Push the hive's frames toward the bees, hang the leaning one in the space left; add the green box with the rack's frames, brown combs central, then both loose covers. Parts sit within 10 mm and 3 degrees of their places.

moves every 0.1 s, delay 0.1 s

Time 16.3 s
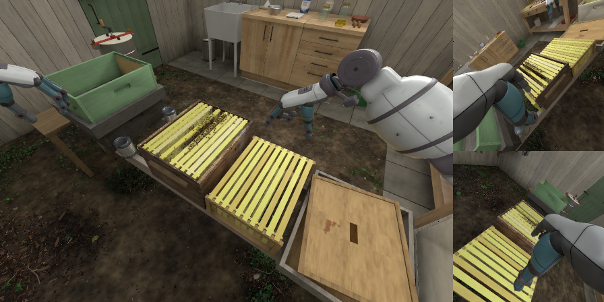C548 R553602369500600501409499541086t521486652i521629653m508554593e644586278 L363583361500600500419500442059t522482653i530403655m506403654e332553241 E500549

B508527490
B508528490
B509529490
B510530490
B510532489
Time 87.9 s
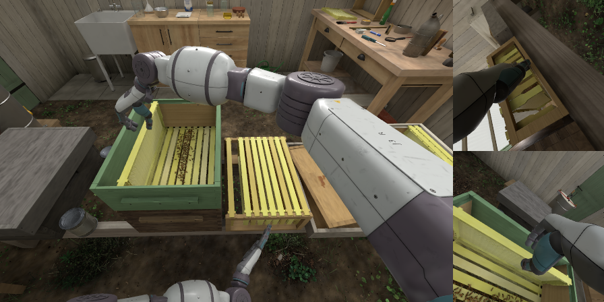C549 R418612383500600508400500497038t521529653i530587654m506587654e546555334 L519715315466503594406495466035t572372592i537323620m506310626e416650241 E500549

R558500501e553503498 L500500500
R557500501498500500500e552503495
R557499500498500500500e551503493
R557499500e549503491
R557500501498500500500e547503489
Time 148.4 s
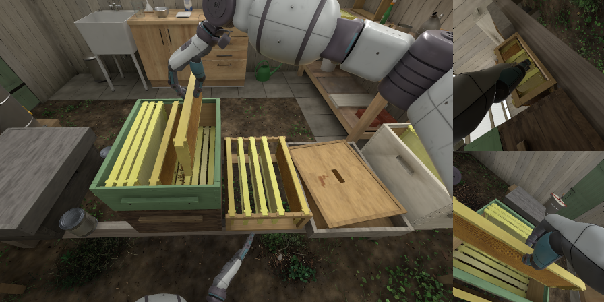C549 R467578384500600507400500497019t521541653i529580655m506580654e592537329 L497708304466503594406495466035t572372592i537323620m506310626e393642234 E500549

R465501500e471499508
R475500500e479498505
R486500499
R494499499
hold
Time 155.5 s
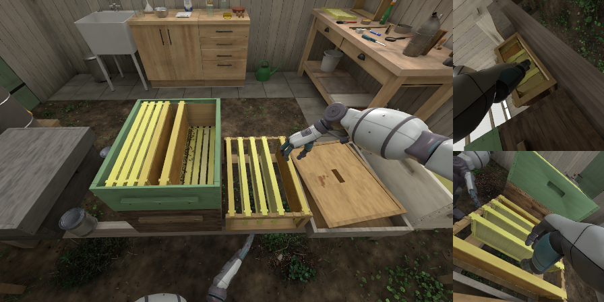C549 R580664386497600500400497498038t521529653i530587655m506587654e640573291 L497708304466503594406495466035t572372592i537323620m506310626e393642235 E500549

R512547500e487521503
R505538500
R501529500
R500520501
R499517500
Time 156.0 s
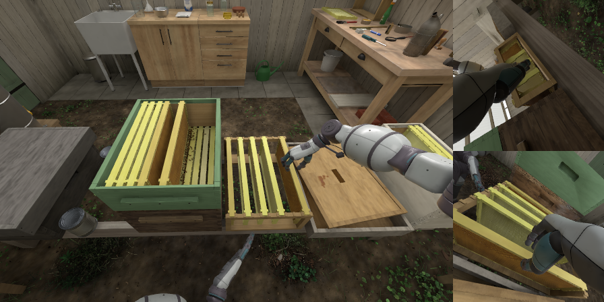C549 R585684386498600500400498498038t521529653i530587655m506587654e634583292 L497707304466504594406495466035t572372592i537323620m506310626e393642234 E500549

R500510500
hold
R500500500
hold
Rt500502500i500497500m500499500
R499499501t500505500i500494500m500495500
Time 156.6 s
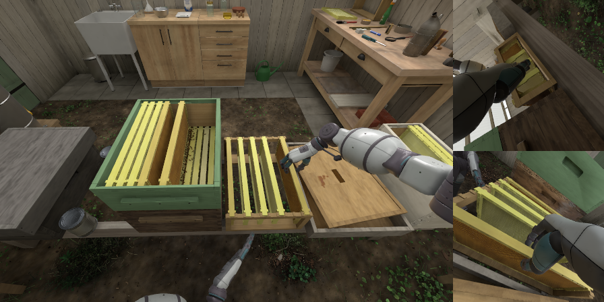C549 R585688386498600500400498498038t521529653i530587655m506587654e632586293 L497708304466503594406495466035t572372592i537323620m506310626e393642235 E500549

Rt500505500i500494500
Rt500505500i500494500m500495500
Rt500504500i500494500m500495500
R500501500t500504500i500494500m500495500
Rt500499500i500498500m500495500
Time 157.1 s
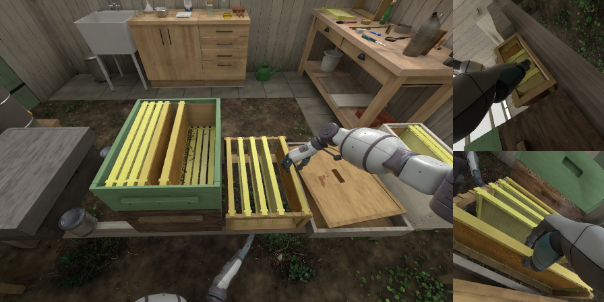C549 R585687386498600500400498498024t522535653i530578655m506580654e632586293 L497708304466503594406495466035t572372592i537323620m506310626e393642234 E500549

Rt500501499i500497499m499500500
Rt501516496i499489497m500497499
Rt503530490i499481493m501493496
R500500500t504539485i499475490m501489495
hold
Ri500474489m500489495
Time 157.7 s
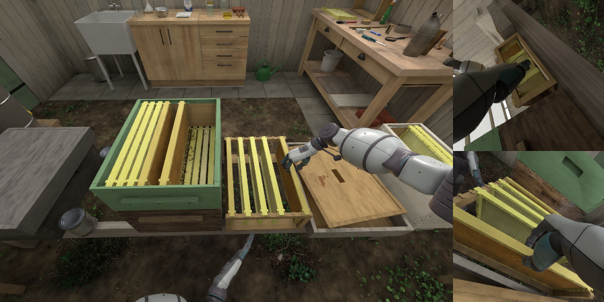C549 R585688386498600500400498498019t521537653i529576655m506577654e632586293 L497708304466503594406495466035t572372592i537323620m506310626e393642234 E500549

hold
R500498500
R500496500
R500491500
R499484500
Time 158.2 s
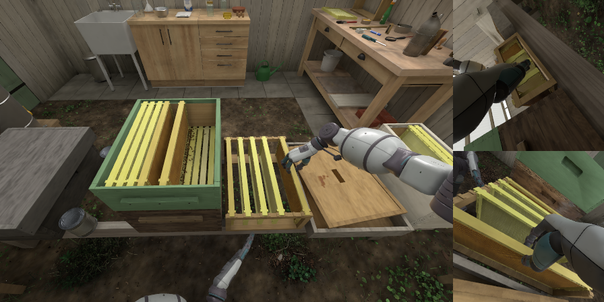C549 R585687386498600500400498498019t522537653i533576655m506577654e632586292 L497708304466504594406495466035t572372592i537323620m506310626e393642234 E500549

R500476500e510486498
R500470499e512483498
R500465500e513482497
R500462499e512482496
R500455500e514479495
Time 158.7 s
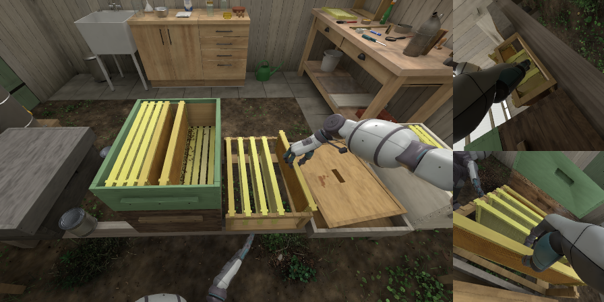C549 R584673386498600501400498498019t521537653i533575655m506578654e637579291 L497707304466503594406495466035t572372592i537323620m506310626e393642234 E500549

R500447500e515476495
R499444499e514475495
R496442500t506537485m501488495e512475496
R489443500e509477498
R481447499e506479501
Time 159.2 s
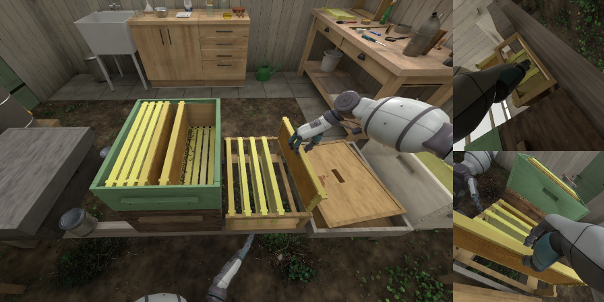C549 R583647386498600501400498498019t521537653i533575655m506578654e644568288 L497708304466503594406495466035t572372592i537323620m506310626e393642235 E500549

R471450500
R464454500
R459458500
R458459500e493486512
R458459500e491485514
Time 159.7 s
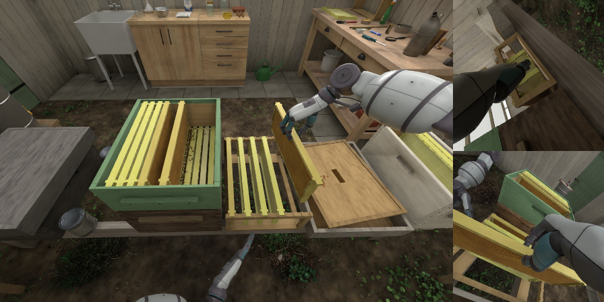C549 R567623385499600500400499498019t522537653i533575655m507578654e645559291 L497707304466503594406495466035t572372592i537323620m506310626e393642234 E500549

R458459499e490485515
R458459499e489487515
R458460499e487486517
R459459500e485485518
R458460500e484485518
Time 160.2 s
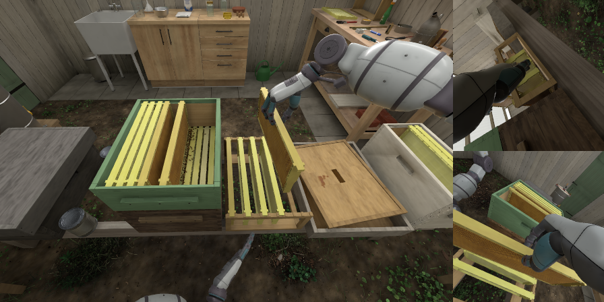C549 R546603385498600500400498497019t522537653i533575655m507578654e639552299 L497707304466503594406495466035t572372592i537323620m506310626e393642234 E500549

R458460500t506537485e482484519
R457461499500501500500e480484520
R454463499e478484520
R452468499e475486521
R449474500500500501500e472487522
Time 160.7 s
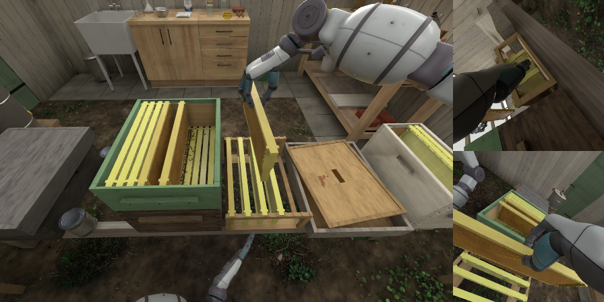C549 R523584384499600500400499498019t522537653i533575655m507578654e629544309 L497708304466503594406495466035t572372592i537323620m506310626e393642234 E500549

R447480500e470489522
R444487500e466492523
R443492499t507538485i496474489e464494522
R443497499e462495521
R443500499e461496520
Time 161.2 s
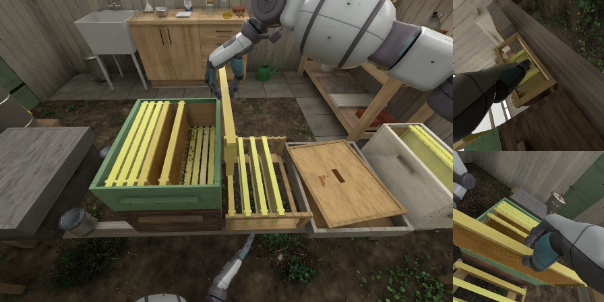C549 R495577384498600499400498498019t522537653i532576655m507578654e613539320 L497707304466503594406495466035t572372592i537323620m506310626e393642234 E500549

R444502499e460498519
R446502500e460499517
R452500499e463498514
R459500499e468498511
R470500499e477499507
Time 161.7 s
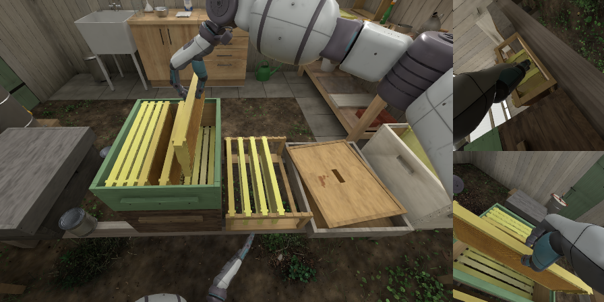C549 R468578383498600499400498498019t524537653i531576655m506576654e592537329 L497707304466503594406495466035t572372592i537323620m506310626e393642234 E500549

R480500500e483499505
R490499500
hold
Rt504538485m500490496
hold
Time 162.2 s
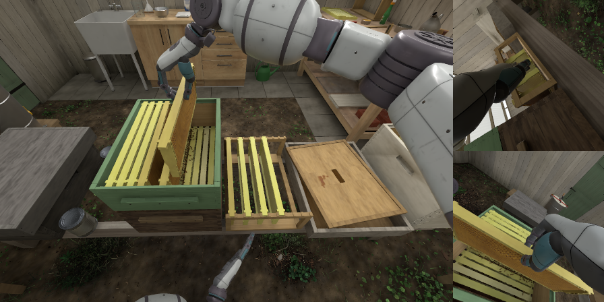C549 R460579384498600500400498498019t524537653i531576655m506576654e584537332 L497708304466504594406495466035t572372592i537323620m506310626e393642234 E500549

hold
hold
R500506500500499500500
R499515500
R498524500500499499500
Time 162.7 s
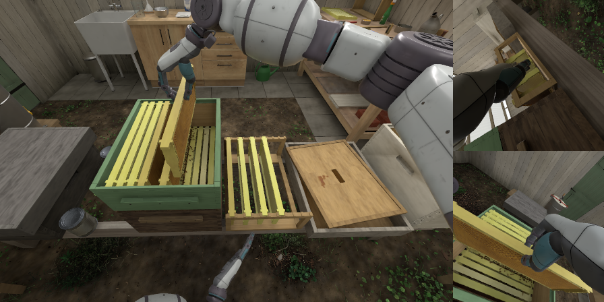C549 R460580384498600500400498497019t523537653i531576655m506577654e584538332 L497708304466503594406495466035t572372592i537323620m506310626e393642235 E500549

R497528501500499499500e496513501
R496535500e495516501
R494541500499499500500e494521500
R492545499e492524500
R490546500499500500500e490524500
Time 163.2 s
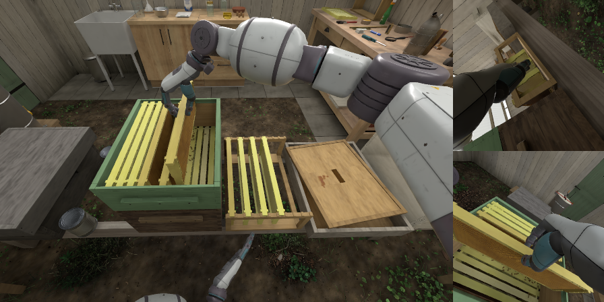C549 R458598384499600499400499496019t523537653i531576655m506577654e582546332 L497707304466503594406495466035t572372592i537323620m506310626e393642234 E500549

R486540499e487521500
R483530498e485516501
R482522498e485511501
R483518498e485509501
R482509499e484505502
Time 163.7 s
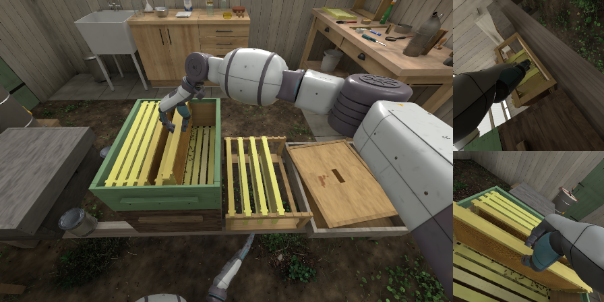C549 R451616383499600498400499496019t523537653i530576655m506577654e575556332 L497707304466504594406495466035t572372592i537323620m506310626e393642234 E500549

R482504499e484502502
R488503499t504537485e489502501
R497501500e498500500
R515504500e514503498
R528506500e524505496
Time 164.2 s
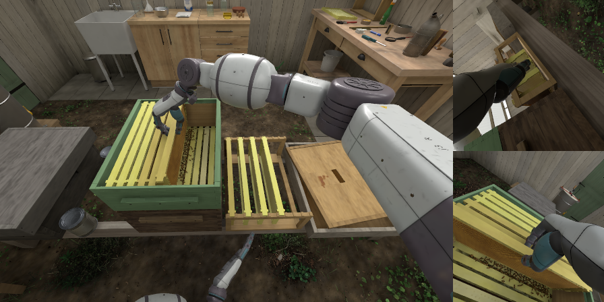C549 R445619383499600498400499496019t523537653i530576655m506577654e569558333 L497708304466504594406495466035t572372592i537323620m506310626e394642234 E500549

R525507503e519505496
R511506503e506503498
R500507501500500500500e500503499
R498505498501500500500e501502499
R499505497e502502499
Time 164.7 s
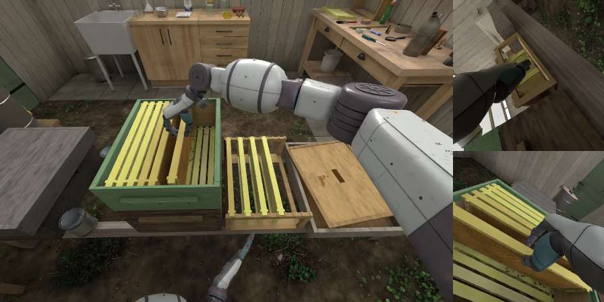C549 R453624384498600498400498496019t522537653i530576655m506577654e576560331 L497708304466504594406495466035t572372592i537323620m506310626e393642234 E500549

R501504499501500500500e501501500
hold
R501500501
hold
R500500500
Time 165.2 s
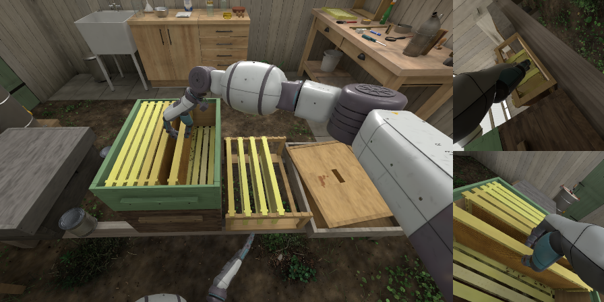C549 R453625384498600499400498496019t522537653i530576655m506577654e576561331 L497707304466503594406495466035t572372592i537323620m506310626e393642234 E500549

R500501500t502529490i499480493m500492497
Rt501510498i499493498m500497499
R500500500t500499500i500501500m500501500
R502500500
R503499500i500501500m500501500
R504496500t500500499m500501500
R504493500t500498500i500502500m500503500
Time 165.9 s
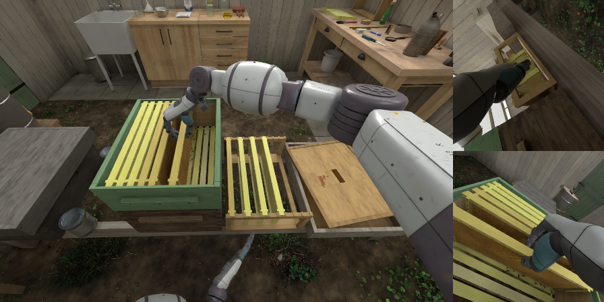C549 R453625384499600499400498496023t522535653i530578655m506579654e576561331 L497707304466504594406495466035t572372592i537323620m506310626e393642234 E500549

R503486500t500494500i500507499m500507500
R501480500t500493500i500511499m500509500
R500474500t499495500i500508499m500505500e502485502
R499474500t499498500i500502500e502484502
R499478500e501486502
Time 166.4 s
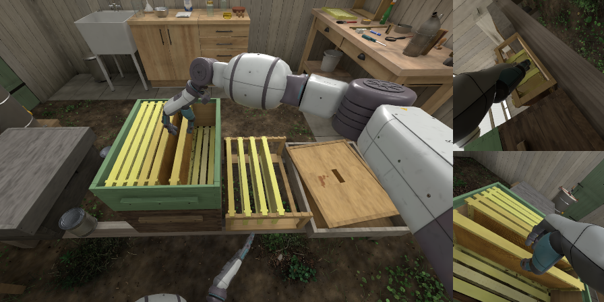C549 R454617384498600500400498496039t522529653i530589654m506588654e578557332 L497707304466503594406495466035t572372592i537323620m506310626e393642234 E500549

R500484500
R500491500t500501500
hold
R500500500
hold
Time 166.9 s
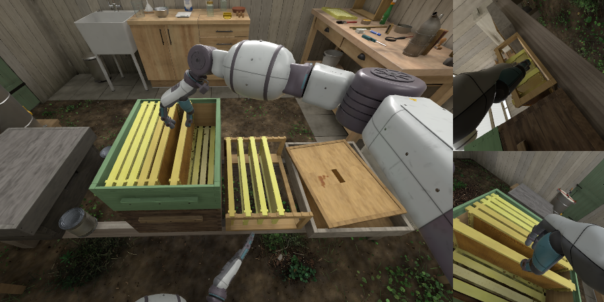C549 R454610384498600499400498496039t521529653i530587654m506588654e578553332 L497707304466503594406495466035t572372592i537323620m506310626e393642234 E500549

hold
Rt500495501i499506502m500495498
Rt499483503i496520503m501480484
Rt500469501i494531500m502469462
Rt500465498i493530497m502474452
Rt501475496i495522495m502489463
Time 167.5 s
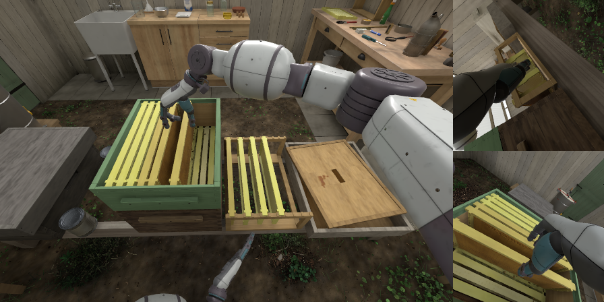C549 R454610384498600499400498496061t521505656i525614657m507559625e578553332 L497707304466503594406495466035t572372592i537323620m506310626e393642234 E500549

Ri497511497m501498478
hold
Rm500500495
R502500500t500506501i500498501
R511500500500500501500t500509501i500495501
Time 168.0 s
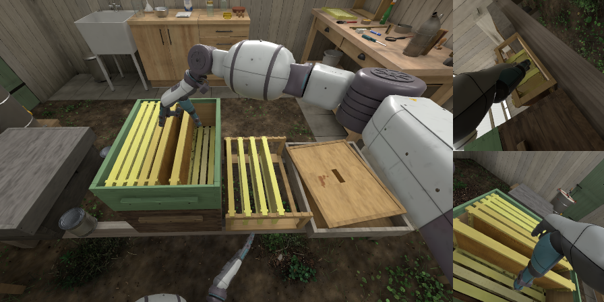C549 R454610384498600499400498496085t522487652i521630653m509554594e578553332 L497707304466503594406495466035t572372592i537323620m506310626e393642234 E500549

R524499500500500503500t500511501i500492502
R538499500500500505500t499511500i500491501
R548499499500500506500t499511500i500490501e546509484
R554499499500500506500t500511500i500490500e550508480
R555498500499500506500t500510500i500490500e549509478
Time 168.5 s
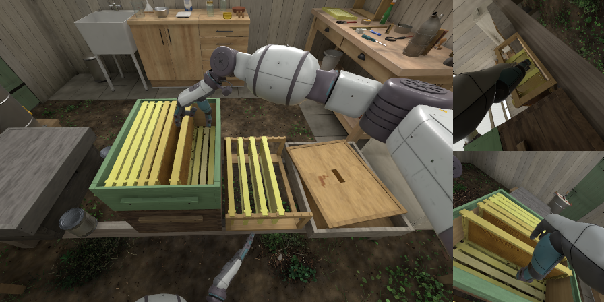C549 R471609384492600500400492496060t521505653i522616655m509554593e592556328 L497707304466504594406495466035t572372592i537323620m506310626e393642234 E500549

R555499499499500506500t500511500i500490500e546512476
R556499500499500506500t500511500i500490500e545511474
R557499500499500507500t500510500i500489500e543510472
R556503500499500507500t500509500i500489500e539512472
R551512500499501506500t500508500i500489500e533515473
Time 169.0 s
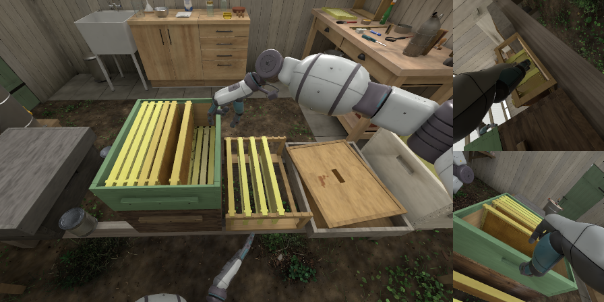C549 R499609384480598500402480497035t521521653i522599655m509554593e617561315 L497707304466504594406495466035t572372592i537323620m506310626e393642234 E500549

R543525500499500505500t500502500i500494500e524519476
R526540500499500503500t501507499i501491499m500500498e512523483
R509549500500500502500t500499500i500498500m500501500e500524491
R496556499t500501500i500497500m500500501e492526497
R491555500t500505499i501493499m500500501e487525499
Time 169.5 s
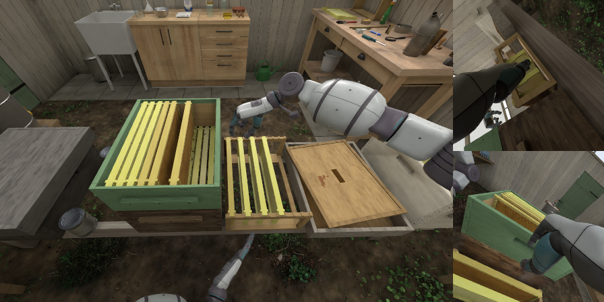C549 R513626384473596499404473497024t522527653i522588655m509554592e626571305 L497707304466504594406495466035t572372592i537323620m506310626e393642234 E500549

R490555500t501519496i503481496m500500496e485526500
R490553500t500501500i500501500m500501500e484525500
R490555499m500500501e483526500
R490554500e482525500
R492554500e481526499
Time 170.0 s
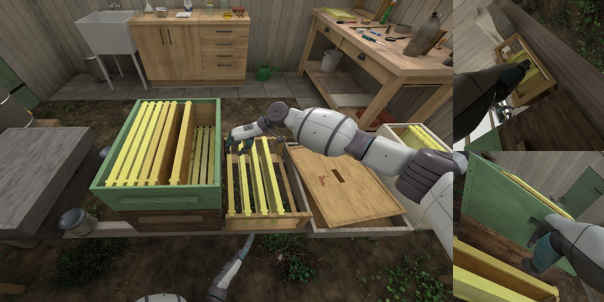C549 R508654384473596499404473497018t522531653i523585654m509555592e619585305 L497708304466504594406495466035t572372592i537323620m506310626e393642234 E500549

R493554500e480526498
R495550500e481524497
R496544500e482521498
R497535500
R497525500
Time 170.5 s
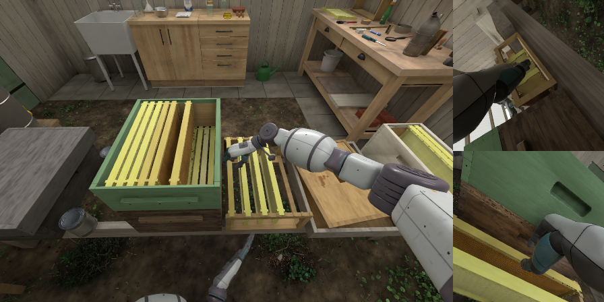C549 R506679384473596499404473497021t521530653i523587654m509554593e609597304 L497707304466504594406495466035t572372592i537323620m506310626e393642234 E500549

R497519500
R497516500
R498510500
hold
R500499500
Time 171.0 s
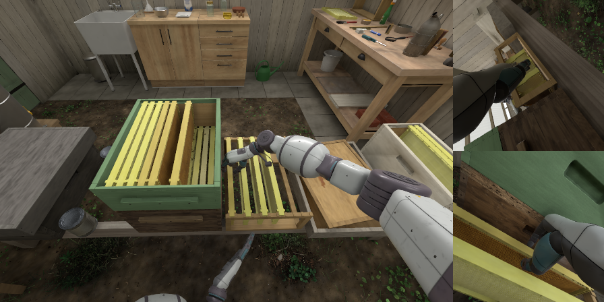C549 R504688384473596499404473497021t521530653i523587654m509554593e603603303 L497707304466504594406495466035t572372592i537323620m506310626e393642234 E500549

hold
hold
hold
R500501501t500503500i500498500
R499501502t500505500i500496500
hold
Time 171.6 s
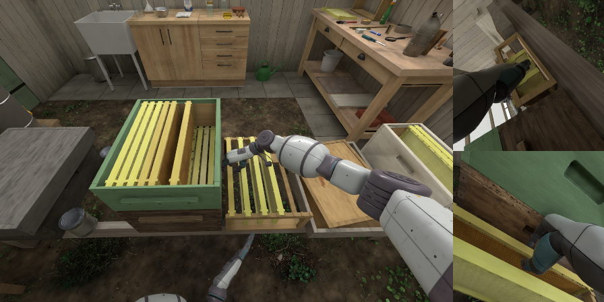C549 R504688384473596500404473497019t522531653i523586654m509554593e604603303 L497707304466503594406495466035t572372592i537323620m506310626e393642234 E500549

R499499500t500503500i500496500
Rt500503500i501496500
R500500500
Rt500503500i501496500
R500500500t500498500
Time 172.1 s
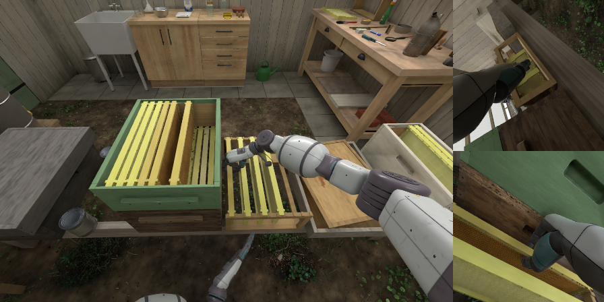C549 R504688384473596500404473497011t522536653i524580655m509554593e603603303 L497707304466503594406495466035t572372592i537323620m506310626e393642234 E500549

Rt499499500i499501500
Rt501513497i501488497m500500498
Rt503528491i504474490m500499496
Rt504537486i506466485
R500499500t504535486m500500496
R500497500t504535486i506466485m500500496
R500495500m500500496
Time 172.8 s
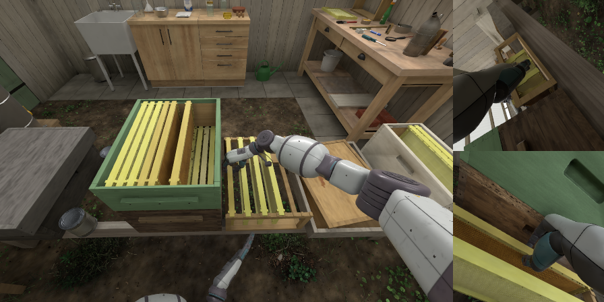C549 R504688384473596500404473498006t523539652i526577654m509554588e603603303 L497707304466504594406495466035t572372592i537323620m506310626e393642234 E500549

R500490500m500500496
R500485500e507490503
R500478500m500500496
R501472499
R501468499
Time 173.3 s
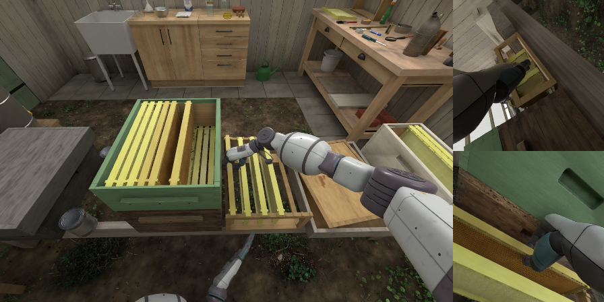C549 R504682384473596500404473498007t521539653i524577654m509554582e606600304 L497707304466503594406495466035t572372592i537323620m506310626e393642234 E500549

R501464500m500501498
R501458500e515478504
R501451500e517474505
R501445500e517472505
R501445499e515474504
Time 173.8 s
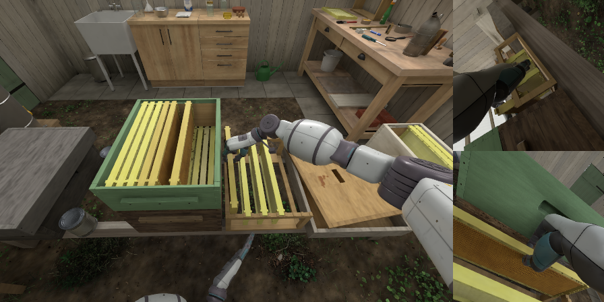C549 R505663384474596500404474498007t521539653i524577654m509555579e613590305 L497708304466503594406495466035t572372592i537323620m506310626e393642234 E500549

R501443500e514474504
R501443501e512474504
R502444500e511474504
R502443501e510473504
R502444501e509474504
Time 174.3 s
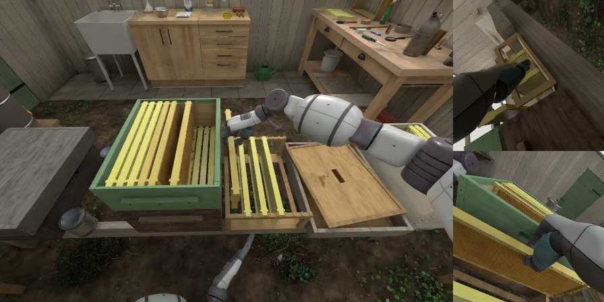C549 R505635384474596500404474497007t521539653i524577654m509555579e620577307 L497708304466503594406495466035t572372592i537323620m506310626e393642234 E500549

R502444501e507474504
R502443501e506474504
R502443501e505474504
R501444501e503475505
R499443501e501475506
